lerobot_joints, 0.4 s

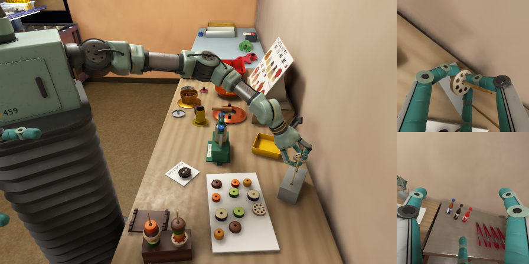R joints 47 20 -23 135 70 -83 140, 499 -8 506, 63 77 -7, 76 -63 -14, 142, tips 0 -82 147, 71 41 147, -71 41 147. L joints 35 79 -59 61 75 -40 -136, 429 799 134, 40 46 -79, 68 43 59, 28, tips 0 16 140, 27 0 142, -24 -1 141. Torso joints 478. Base. Camera 886 129 764, -73 38 -57, 47 88 -2
{"right_j1.pos": 46.6, "right_j2.pos": 19.7, "right_j3.pos": -23.0, "right_j4.pos": 135.4, "right_j5.pos": 70.2, "right_j6.pos": -83.1, "right_j7.pos": 140.0, "right_grip.pos": 100, "right_thumb_x.pos": 0.0, "right_thumb_y.pos": -81.8, "right_thumb_z.pos": 146.7, "right_index_x.pos": 70.7, "right_index_y.pos": 40.8, "right_index_z.pos": 146.7, "right_middle_x.pos": -70.7, "right_middle_y.pos": 40.8, "right_middle_z.pos": 146.7, "left_j1.pos": 35.4, "left_j2.pos": 78.8, "left_j3.pos": -58.9, "left_j4.pos": 60.5, "left_j5.pos": 74.6, "left_j6.pos": -40.3, "left_j7.pos": -136.1, "left_grip.pos": 20, "left_thumb_x.pos": 0.0, "left_thumb_y.pos": 15.6, "left_thumb_z.pos": 140.4, "left_index_x.pos": 27.1, "left_index_y.pos": 0.4, "left_index_z.pos": 142.5, "left_middle_x.pos": -23.7, "left_middle_y.pos": -0.9, "left_middle_z.pos": 141.2, "t1.pos": 478.4, "forward.pos": 0.0, "left.pos": 0.0, "turn_left.pos": 0.0}

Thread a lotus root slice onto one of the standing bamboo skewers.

{"right_j1.pos": 46.8, "right_j2.pos": 19.4, "right_j3.pos": -23.3, "right_j4.pos": 135.1, "right_j5.pos": 70.0, "right_j6.pos": -83.2, "right_j7.pos": 140.0, "right_grip.pos": 100, "right_thumb_x.pos": 0.0, "right_thumb_y.pos": -81.8, "right_thumb_z.pos": 146.7, "right_index_x.pos": 70.7, "right_index_y.pos": 40.8, "right_index_z.pos": 146.8, "right_middle_x.pos": -70.7, "right_middle_y.pos": 40.8, "right_middle_z.pos": 146.8, "left_j1.pos": 33.8, "left_j2.pos": 77.2, "left_j3.pos": -59.6, "left_j4.pos": 59.4, "left_j5.pos": 71.7, "left_j6.pos": -37.7, "left_j7.pos": -134.6, "left_grip.pos": 10, "left_thumb_x.pos": 0.0, "left_thumb_y.pos": 12.5, "left_thumb_z.pos": 139.4, "left_index_x.pos": 3.3, "left_index_y.pos": -2.5, "left_index_z.pos": 134.9, "left_middle_x.pos": -4.6, "left_middle_y.pos": -2.7, "left_middle_z.pos": 135.2, "t1.pos": 477.9, "forward.pos": 0.0, "left.pos": 0.2, "turn_left.pos": 0.0}
